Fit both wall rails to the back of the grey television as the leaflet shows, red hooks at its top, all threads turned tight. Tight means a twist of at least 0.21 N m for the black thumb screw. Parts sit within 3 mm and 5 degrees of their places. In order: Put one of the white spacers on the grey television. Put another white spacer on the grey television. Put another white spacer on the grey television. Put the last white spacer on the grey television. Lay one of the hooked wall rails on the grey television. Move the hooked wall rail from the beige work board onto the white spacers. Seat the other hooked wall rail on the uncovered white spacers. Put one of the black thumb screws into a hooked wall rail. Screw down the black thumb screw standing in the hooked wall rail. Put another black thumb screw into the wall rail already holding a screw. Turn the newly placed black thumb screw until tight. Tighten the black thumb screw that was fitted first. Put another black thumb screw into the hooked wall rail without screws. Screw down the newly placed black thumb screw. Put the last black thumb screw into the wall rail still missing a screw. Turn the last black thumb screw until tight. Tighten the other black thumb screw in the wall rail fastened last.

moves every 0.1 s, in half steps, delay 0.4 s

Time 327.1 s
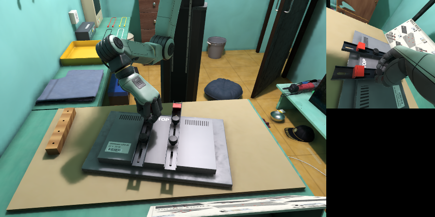C540 R487625389500600500580499440022t519535648i530576650m508575649r487548579e500595475

R503500500500580500500t504523492m500490496r500500497
R503500500500576500500t504521493i498490497r500501497
R503500500499572501500t505520494i498491498m500491497r500501497
R504500498500570503500t505519494m500492497r500501497
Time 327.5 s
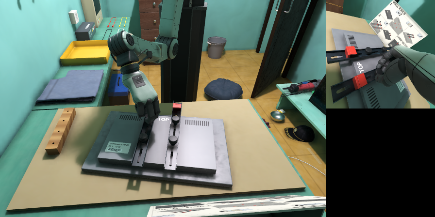C540 R487625390500600500544500410017t518538648i531575649m508573648r487548574e505599483

R504500498501568501500t504517495i499492497m500493497r500501497
R504500498500568500500t504515496i499493498m500494498
R504500498500570500500t504514496i499494498r499502499
R504500498500570500500m500495498
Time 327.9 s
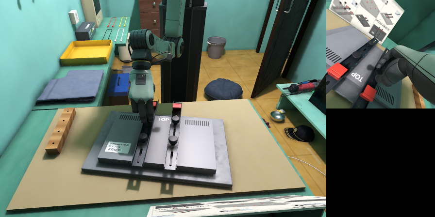C540 R487625390500600500490500401017t518538648i530575650m508573649r487549570e513602493

R503500497500572500500t504513497i499494498
R503500497500574500500
R503500497501578501500
R504500496501582501500
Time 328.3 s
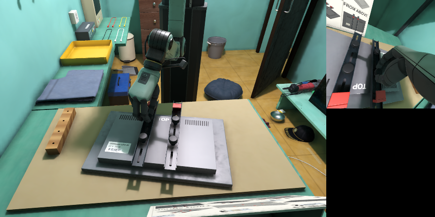C540 R488625390500600500441500419018t518537648i531575649m508573649r486551568e517603494

R503500494501584501500
R501500496500564500500t504512497
R501500496500530500500
Ri499494498
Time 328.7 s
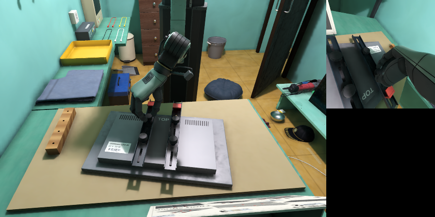C540 R488625390500600500407500464018t518537648i531575649m508573649r486552568e519601486

hold
Rt504511497
R501500496500496500500t502505499i499497499m500498499
R500500497500488500500t499500500i500500501m500500501
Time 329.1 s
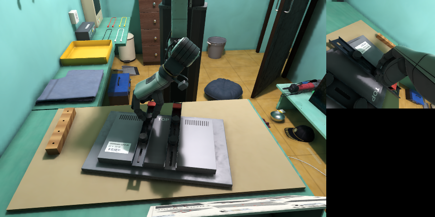C540 R488625390500600500400500500018t518537648i531575649m508574649r486552568e520598475

R500500497500464500500t500499500i500501500m500501500
R500500497500434500500
R500500500499420501500t500499499i500501499m500501499
R500500503497422500500t500499500i500502500
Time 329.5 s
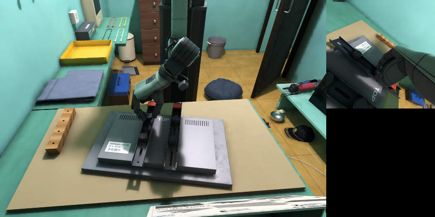C540 R488625390500600500400500498019t518537648i531576649m508574649r486552568e520598475

R501500501499424499500t500497500i500503500m500503500
R500500500499428499500t500498500i500501500m500503500
R499500499497432500500
R499500501497434500500i500501500r500499503
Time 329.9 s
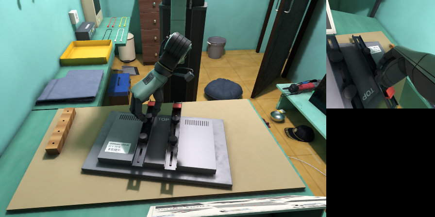C540 R488625390500600501413500451022t518535648i531577649m508576649r486552568e519601485

R499500501500434500500t501499500m500501500r501497507
R499500501500432500500i500502501m500501501r501497508
R497500500499432499500t501499501r500499506
R497502500501430499500r500500505
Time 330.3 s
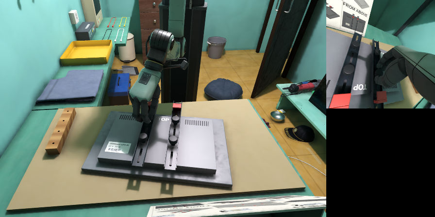C540 R488625389500600500451500413027t518533648i531578649m508579649r486552568e517602494

R499502499501426499500r500500503
R500500500501424499500t500501500i500499500m500499500r500500502
R500500500501422499500t500504500i500495500m500496500
R499500499501418499500t500506500i500494500m500495500
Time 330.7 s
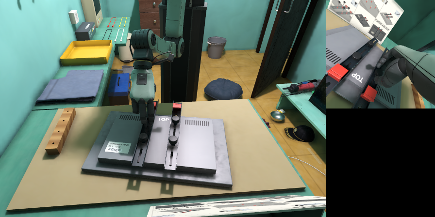C540 R488625390500600500502500400030t519532649i531581650m508580650r486549577e514602494

R497500500501424499500t500502500i500499500m500499500
R497500500501448499500t501509497i499497498m500497498r500500499
R500500500501478499500t501514496i499495498m500495497r500500496
R503498500501508501500t501515495i499493498m500494497
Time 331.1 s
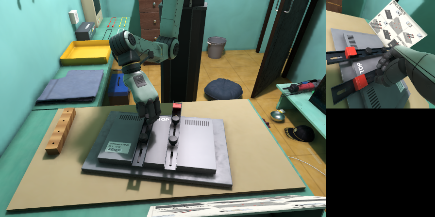C540 R488625390500600500557500418025t519534649i531578650m508578650r486549579e506599484

R503498500501536501500t502522493i499490497m499492497r500500496
R503500500500562500500t502524492i498489497m499491497r500500497
R503500500500580500500t503524492i498489497r500500497
R503498500500582500500t503523492r500501497
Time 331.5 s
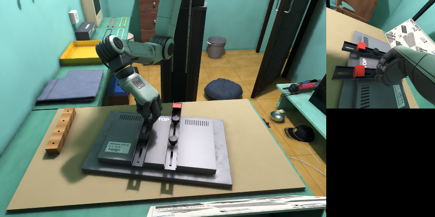C540 R487625390500600500579499439019t520537648i531576649m508575648r486549577e500595475

R503500500500578500500t503521493i499491497m500493497r500501497
R501500499500576500500t504519494i499492497r500501497
R501498499501574501500t504517495i499493498m500494498r500501497
R503498500501570501500t504516495m500495498
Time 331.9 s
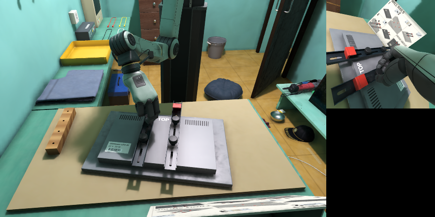C540 R487625390500600500542500409017t518538648i531574649m507574648r487549573e506599484

R503500500499568501500t503515496i498494498m500496499r500501498
R501500499499568501500r500501499
R501500499500568500500t503514496i499494498
R503500497501570501500
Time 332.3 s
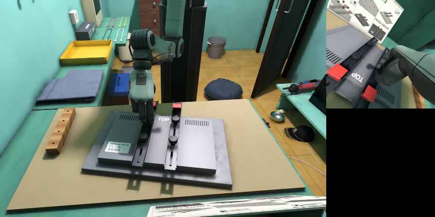C540 R488625390501600501487501401018t519537648i531575649m508574649r486551569e513602493

R503500497501572501500
R501500499500574500500
R501498499500576500500
R500500497501580501500
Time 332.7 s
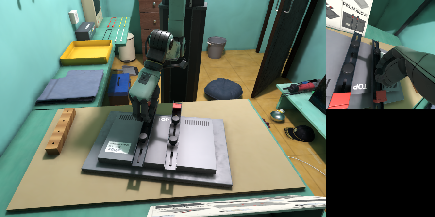C540 R488625390501600500441500420018t519537648i531575649m508574649r486552567e517603495

R500500497501586501500t503513496
R501498499501560501500t502506498i499497499m500498499
R500498497501518501500t499500500i500501500m500501500
R500498500500474500500t500499500
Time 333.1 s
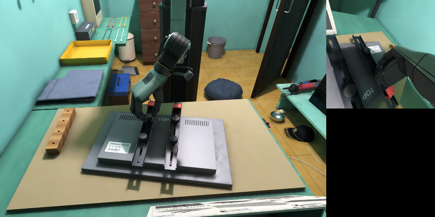C540 R488625390501600500407501464018t519538648i531575649m508574649r486552567e518601486

R500498500500436500500i500501500m500501500
R500500500500420500500t501500500i500501500m500501500
R499500501497422500500t500499500i500502500m500501500
R499500501497424500500t500497500i500503500m500503500
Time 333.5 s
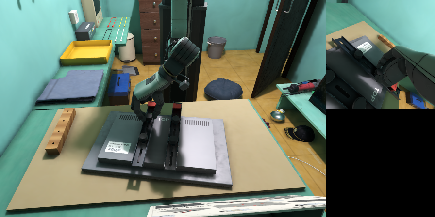C540 R488625390500600500400500492020t518536648i531576649m507575649r486552567e520598476

R500500500499428499500t500497500i500502500
R500500500499430499500r500499502
R499500501497432500500i500501500m500501500r500499506
R499500501500434500500r500499506
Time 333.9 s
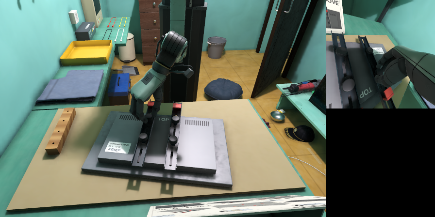C540 R488625390500600501421500439023t519535648i531578649m507577649r486552567e518601488

R497500500500434500500t501499500m501501500r500499507
R497500500499434499500m501501501r500499506
R499500501499434499500r500498505
R499500499500430500500r500499503
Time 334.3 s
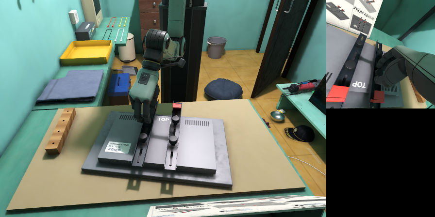C540 R488625390500600500463500407028t519533648i531580649m507579649r486550571e516603495

R499500499501424499500
R499500499501422499500t500502501i500498501m500496500
R499502499501418499500t500504501i500497501m500494500
R500500500503420500500t500505500i500495500
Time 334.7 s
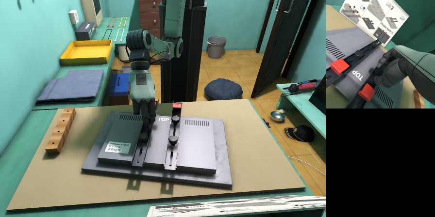C540 R488625390500600499514499401030t519532648i531580649m508581650r487548579e512602492

R499498501503444500500t500502499i500498499m500499499
R500500500501476499500t500507498i499497499m500498499r500500499
R500500500501506499500t501512497i499495499m499496498r500500496
R501500501500532500500t501518495i499492498m499493497
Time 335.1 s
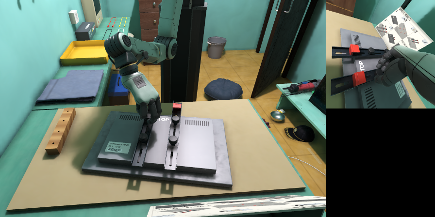C540 R488625389500600499568500427024t520534649i531578650m508576650r487548580e504598481

R501500501501560501500t502522493i499490497m499491496r500500496
R503500500501580501500t503519494i499492497m500493497r500500497
R503500500500582500500i498491497m500492497r500500497
R503500500499578501500t503518495i498492498m500493498r500501497
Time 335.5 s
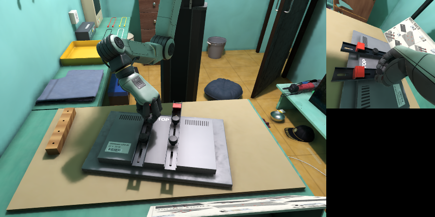C540 R487625390500600500576500435019t519537648i531575650m508574649r487549577e500596475

R503500500499576501500t504517495r500501497
R503500500499572501500t504516495m500494498r500501497
R503500500500568500500t503515496i499493498m500495498r500501497
R503500500500568500500t503512497i499494498m500496499
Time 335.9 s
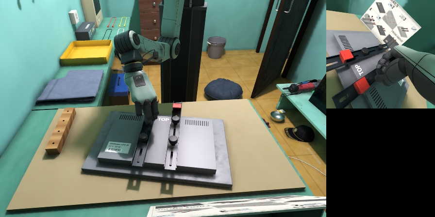C540 R487625390501600501529500404017t518537648i531574649m508573649r487549573e508600486

R503500500501568501500t503511497i499495498r500501498
R504500498501568501500m500497499r500501499
R503500497500568500500t503510498
R501500499500570500500
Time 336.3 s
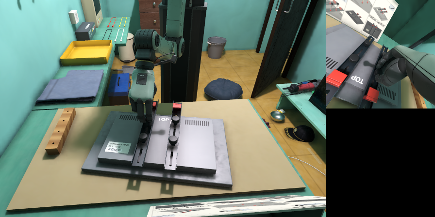C540 R487625390501600500476500403018t519537648i531574650m508573649r486550569e515602494

R503500497501572501500t504511497m500496499
R503500497501574501500
R503500497501580501500
R503500497501584501500
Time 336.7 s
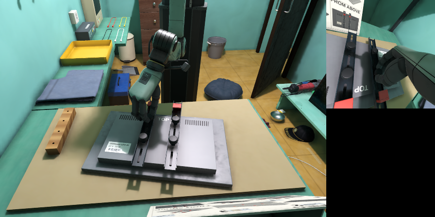C540 R488625390501600500431501428018t519537648i531575649m508574649r486551568e517602493

R501500496501568501500i499494498
R501500496501532501500t503512497m500496498
R501500499500508500500
Ri499493498m500495498
